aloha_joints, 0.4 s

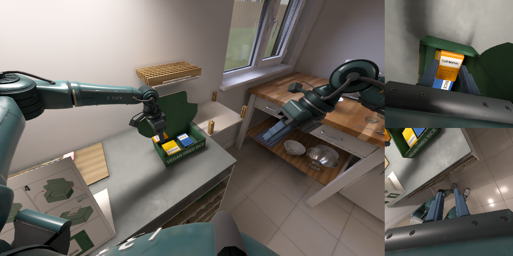R joints 91 53 -78 104 -72 83 -155, 453 -163 276, 1 41 -91, 46 -81 -36, 22. L joints 102 45 -116 89 -81 70 -2, 516 256 139, 4 -3 -100, 69 73 1, 44. Torso joints 500. Base. Head 12 40. Camera 113 17 558, 75 16 -64, 20 -98 0
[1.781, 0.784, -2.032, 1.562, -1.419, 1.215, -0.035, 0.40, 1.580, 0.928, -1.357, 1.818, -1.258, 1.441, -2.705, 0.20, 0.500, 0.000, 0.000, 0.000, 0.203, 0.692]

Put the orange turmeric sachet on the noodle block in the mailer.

[1.597, 0.595, -2.047, 1.295, -1.410, 1.078, -0.114, 0.35, 1.581, 0.928, -1.356, 1.818, -1.257, 1.441, -2.705, 0.20, 0.499, 0.000, 0.000, 0.000, 0.203, 0.692]
